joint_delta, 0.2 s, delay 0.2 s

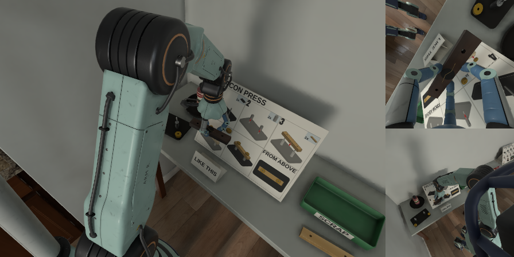R joints 1 17 108 1 47 8, 448 -8 176, 1 1 -100, 99 -17 1, 40, tips 0 -24 148, 25 16 148, -25 16 147. Torso joints 283. Base. Camera -71 -189 811, 59 29 -76, 43 -90 -1

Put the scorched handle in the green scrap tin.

R629465542515498375485t500517493i495489497m506489497 B500500500
